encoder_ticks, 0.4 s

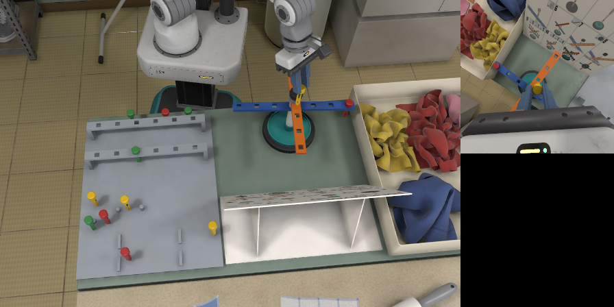R joints -49 10 99 0 56 -1, 405 401 282, 18 21 -96, 77 -64 1, 21. Torso joints 470. Camera 1157 313 1208, -50 -6 -87, -13 99 1
1487,2159,3169,2048,2683,2034,21,470

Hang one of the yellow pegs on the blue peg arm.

1388,2228,3145,2068,2628,1979,0,470
